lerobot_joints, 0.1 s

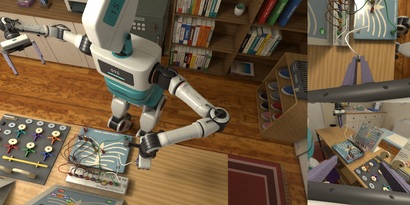R joints 139 115 -101 98 -43 100 -55, 309 -432 352, 42 79 -44, 88 -47 0, 128. L joints 104 71 -95 113 -78 84 -20, 426 288 189, 10 -19 -98, -89 -46 0, 11. Torso joints 319. Base. Camera 639 459 1145, -48 -24 -84, -47 88 2
{"right_j1.pos": 138.9, "right_j2.pos": 115.1, "right_j3.pos": -100.6, "right_j4.pos": 97.8, "right_j5.pos": -42.6, "right_j6.pos": 99.9, "right_j7.pos": -54.5, "right_grip.pos": 100, "left_j1.pos": 103.9, "left_j2.pos": 70.6, "left_j3.pos": -95.2, "left_j4.pos": 113.2, "left_j5.pos": -78.2, "left_j6.pos": 83.7, "left_j7.pos": -20.0, "left_grip.pos": 8, "t1.pos": 319.0, "forward.pos": 0.0, "left.pos": 0.0, "turn_left.pos": 0.0}

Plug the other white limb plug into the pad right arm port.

{"right_j1.pos": 138.9, "right_j2.pos": 115.1, "right_j3.pos": -100.6, "right_j4.pos": 97.8, "right_j5.pos": -42.6, "right_j6.pos": 99.8, "right_j7.pos": -54.5, "right_grip.pos": 100, "left_j1.pos": 100.2, "left_j2.pos": 73.1, "left_j3.pos": -94.2, "left_j4.pos": 115.2, "left_j5.pos": -77.1, "left_j6.pos": 73.6, "left_j7.pos": -21.5, "left_grip.pos": 0, "t1.pos": 319.0, "forward.pos": 0.1, "left.pos": -0.1, "turn_left.pos": 0.0}
